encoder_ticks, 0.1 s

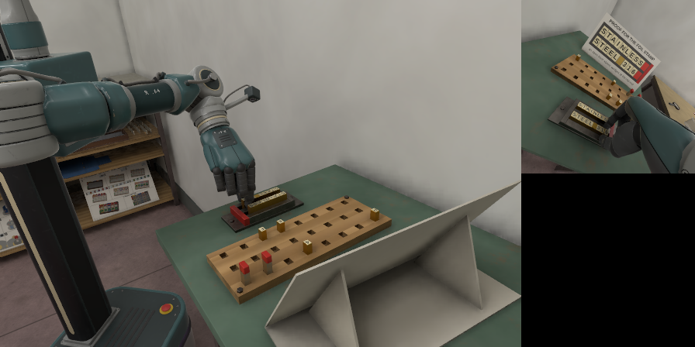R joints 97 37 -99 109 59 -103 119, 553 -134 36, 5 -1 -100, 65 -76 4, 3, tips 14 33 124, 16 58 126, 6 44 67, -10 41 59, -22 41 53. Torso joints 548. Camera 738 -672 353, -24 87 -43, 97 23 -9
3153,2473,923,3291,2719,880,3402,3,14,33,124,16,58,126,6,44,67,-10,41,59,-22,41,53,548

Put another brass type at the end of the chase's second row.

3157,2472,927,3292,2723,876,3401,7,15,29,124,15,62,126,6,44,67,-10,41,59,-21,41,54,548
